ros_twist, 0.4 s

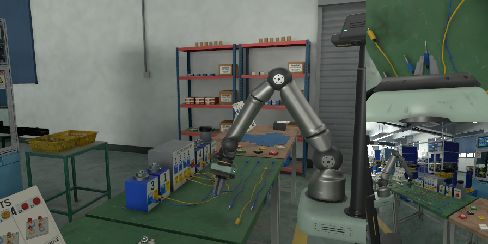R 482 104 56, 15 40 -91, 93 -36 0, 12. Base. Camera 52 1442 587, 40 -91 -15, -92 -40 -3

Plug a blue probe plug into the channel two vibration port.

twist: {linear: {x: 0.082, y: -0.070, z: 0.112}, angular: {x: 0.00, y: 0.00, z: -0.71}}
gripper: {position: 0.000}
cmd_vel: {linear: {x: 0.000, y: 0.000}, angular: {z: 0.000}}
